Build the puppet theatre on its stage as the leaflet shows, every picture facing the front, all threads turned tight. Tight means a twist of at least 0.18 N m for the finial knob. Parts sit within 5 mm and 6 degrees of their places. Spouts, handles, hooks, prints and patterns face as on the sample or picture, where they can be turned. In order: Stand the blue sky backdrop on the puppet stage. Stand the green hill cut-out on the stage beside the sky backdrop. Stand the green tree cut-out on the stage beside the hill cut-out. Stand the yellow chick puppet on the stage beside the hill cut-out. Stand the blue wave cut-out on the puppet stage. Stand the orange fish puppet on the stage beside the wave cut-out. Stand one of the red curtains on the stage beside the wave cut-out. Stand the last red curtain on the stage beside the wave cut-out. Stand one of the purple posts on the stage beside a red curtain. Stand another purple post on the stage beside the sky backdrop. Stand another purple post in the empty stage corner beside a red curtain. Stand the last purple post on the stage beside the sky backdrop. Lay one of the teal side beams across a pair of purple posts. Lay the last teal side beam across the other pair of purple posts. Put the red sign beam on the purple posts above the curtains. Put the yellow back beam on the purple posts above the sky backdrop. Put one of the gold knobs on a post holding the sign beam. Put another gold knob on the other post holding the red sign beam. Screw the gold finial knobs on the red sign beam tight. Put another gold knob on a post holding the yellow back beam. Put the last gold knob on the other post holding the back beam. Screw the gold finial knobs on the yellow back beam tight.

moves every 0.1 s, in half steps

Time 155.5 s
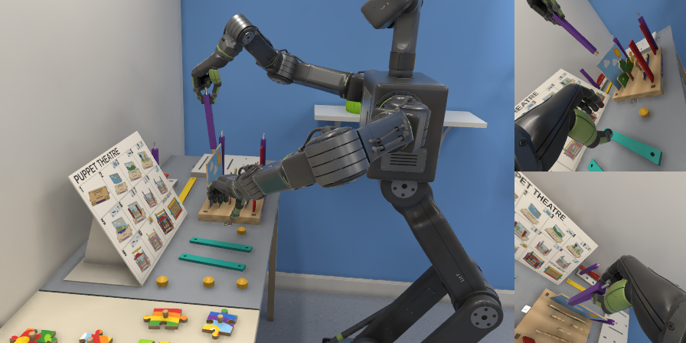C519 R465562586505599513401503512005t515531624i516558625m507545562r490542556l478542551e521542640 L483623534479591537544542421045t515483624i521423625m504423625r488422622l473421609e535556438

R565586451502500491500e504484504
R564590452502500491500e495504490
R563588449504502493500e490508478
R565588448504502493500e487512470
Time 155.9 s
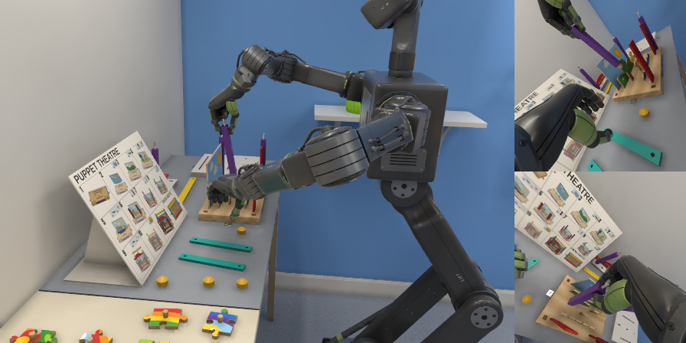C519 R479583574510598516401508513005t515531624i516558625m507545562r490542556l478542551e521541638 L483623534479591537544542421045t515483624i521423625m504423625r488422622l473421609e535556438

R563584449504500493500e485514466
R558580461504500496500e488508468
R547572480504500496500e492514479
R533554499t505530488r500501499
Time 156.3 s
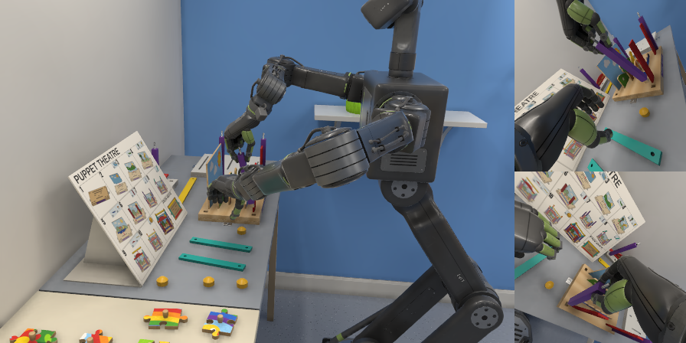C519 R490600567514597519401511513005t515531624i516558625m507545562r490542556l478542551e518544632 L483623534479591537544542421045t515483624i521423625m504423625r488422622l473421609e535556438

R517534517
R507516522
R502504513
hold
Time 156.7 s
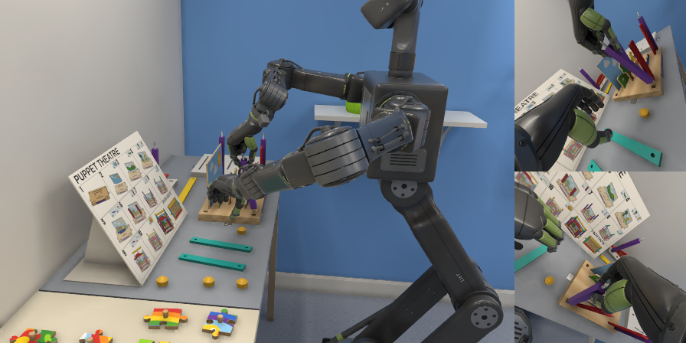C519 R491603570514597519402512513005t516531624i516558625m507545562r490543556l478542551e519547634 L483622535479591537544542421045t515483624i521423625m504423625r488422622l473421609e535555438

R501498501
hold
R500502503500500497500
R496508502500502494500
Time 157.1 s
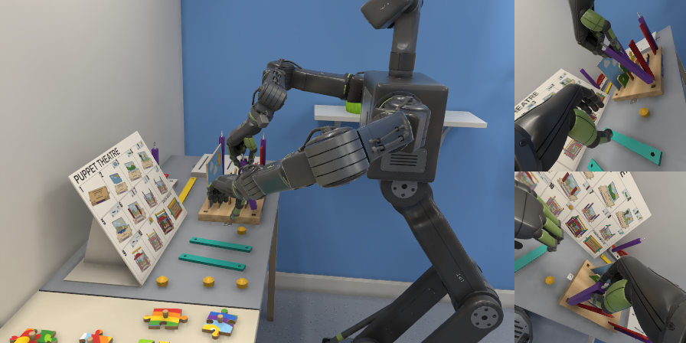C519 R491604570515597519402513513005t516531624i516558625m507545562r490543556l478542551e519547634 L483623534479591537544542421045t515483624i521423625m504423625r488422622l473421609e535555438

R493510499
R493508496
R496502496
R501498501497498503500
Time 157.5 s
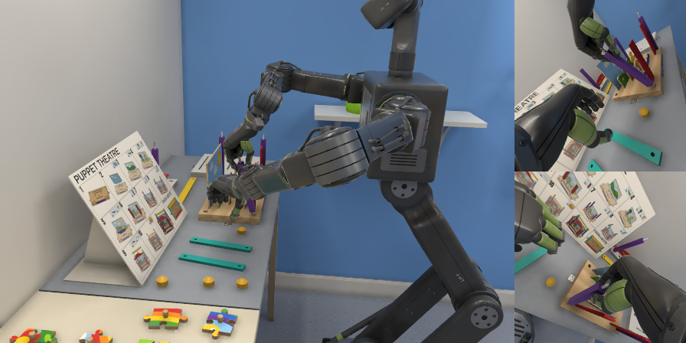C519 R489606569516597519402514513005t516531624i516558625m507545562r490543556l478542551e518548633 L483623534479591537544542421045t515483624i521423625m504423625r488422622l473421609e535555438

R513496512491498510500
R531496525483498519500
R543496536480498525500
R549500541479498527500
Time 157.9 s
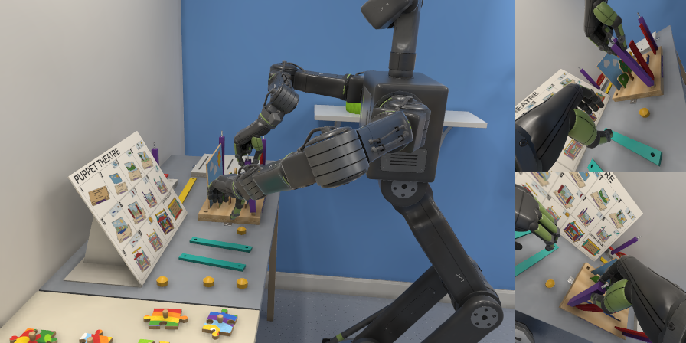C519 R495605574501600507401500511005t516531624i516558625m507545562r490543556l478542551e522550643 L483622534479591537544542421045t515483624i521423625m504423625r488422622l473421609e535555438

R540504533481498521500
R521504516
hold
hold
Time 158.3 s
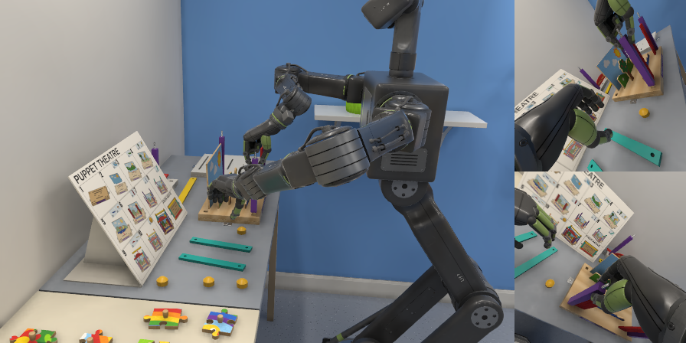C519 R499605577494600500401494510005t515531624i516558625m507545562r490543556l478542551e526552651 L483623534479591537544542421045t515483624i521423625m504423625r488422622l473421609e535556438

hold
R501508501t506535483i507467481
R501514501t506537482i507466480
R501518501
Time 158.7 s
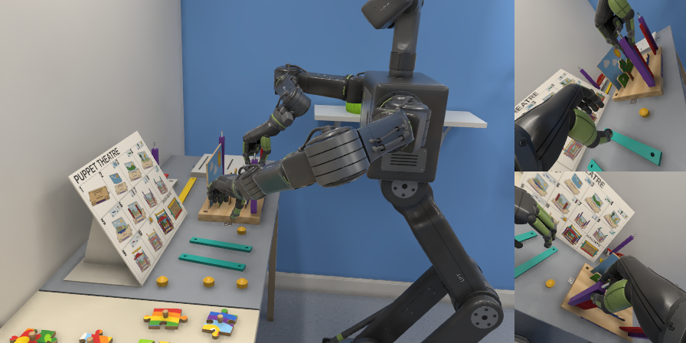C519 R498606577494600500401494510004t516532624i516558625m507545562r490543556l478542551e526553651 L483622534479591537544542421045t515483624i521423625m504423625r488422622l473421609e535555438

R501520501i507465480
R501522501
R501522501e497508495
Re498500496
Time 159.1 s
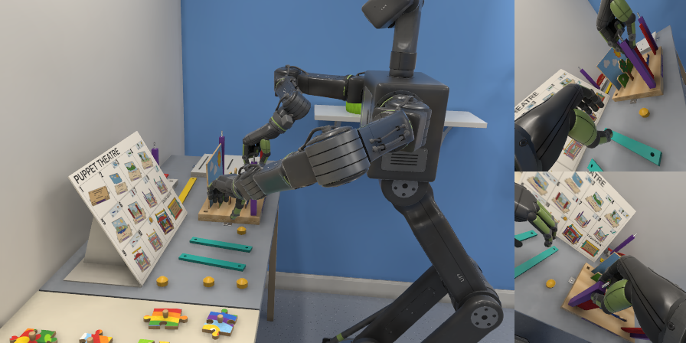C519 R498608577493600500401493510004t516532624i516558625m507545562r490543556l478542551e526554651 L483622534479591537544542421045t515483624i521423625m504423625r488422622l473421609e534555438

R503518503t504536483i507464479
hold
R503518503
R503516503
R503510503
R503502503
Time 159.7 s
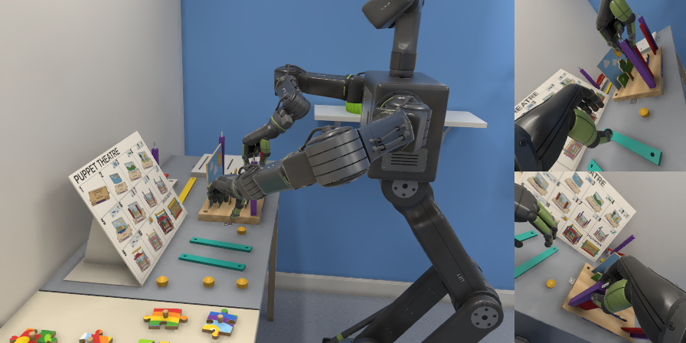C519 R498608576494600500401494510004t515532624i516558625m507545562r490543556l478542551e526553651 L483623534479591537544542421045t515483624i521423625m504423625r488422622l473421609e534556438

R503498503
R503494503
R503492503
hold
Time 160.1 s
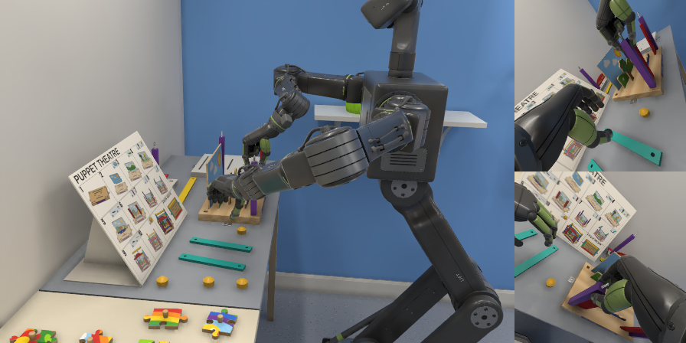C519 R498608577495600501401495510005t515532624i516558625m507545562r490543556l478542551e526553651 L483623534479591537544542421045t515483624i521423625m504423625r488422622l473421609e535555438

hold
R503496500t503528489i505472486
R503498500t501510497i502490496
Rt500499500i500501500
R501496501t500497500i499503500
R501482501t500495500i499504500
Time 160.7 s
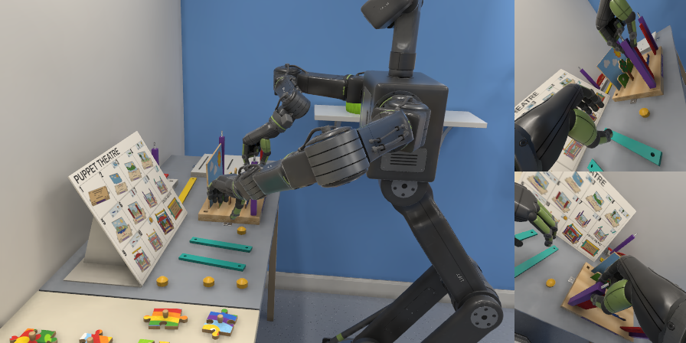C519 R498607577494600501401494510008t515529624i516560626m507545562r490543556l478542551e526553651 L483622534479591537544542421045t515483624i521423625m504423625r488422622l473421609e535555438

R503464503t500486500i499517500m500499505r500499504l500499504
R503448503t500488500i499515500m500499504r500499503l500499503
R497440503t500493500i500510500m500499507r500498506l501498505
R472448513t500499500m499499507r500499504l500500503
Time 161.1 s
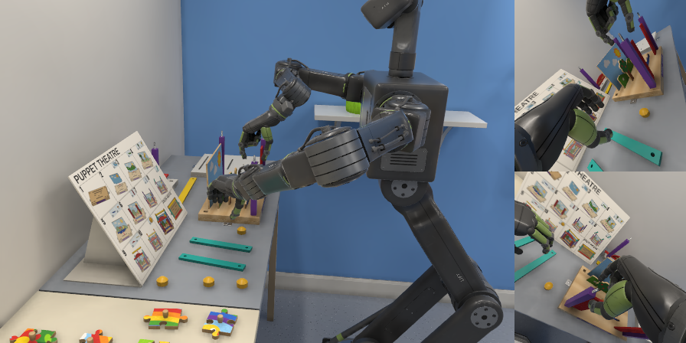C519 R498597577494600501401494510027t515517624i515575626m507544567r490541560l478540554e526547651 L483623534479591537544542421045t515483624i521423625m504423625r488422622l473421609e535555438

R445464526m499500506l500500503
R420484536t500501500m500500504r500500502l500500503e516494522
R405496541500500503500r500500502l500500502e513502519
R397500545r500500502l501500501e508508512
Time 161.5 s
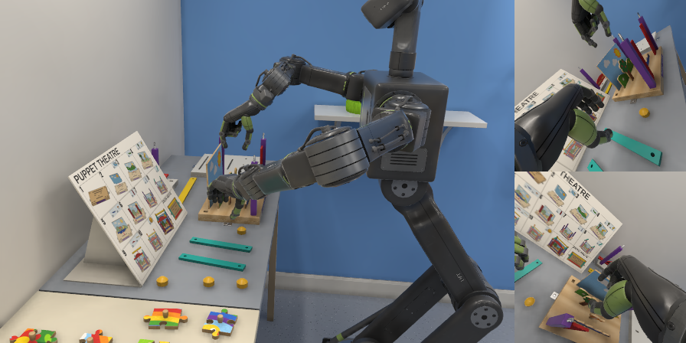C519 R481593584494600501401494510026t515518624i515575626m506543574r490541564l478540558e529546656 L483623534479591537544542421045t515483624i521423625m504423625r488422622l473421609e535555438

R398500543r500500502l501500501e502510504
R398500543e496512496
R398500543499500504500l500499501e491510489
R398502543r500500501e488512484
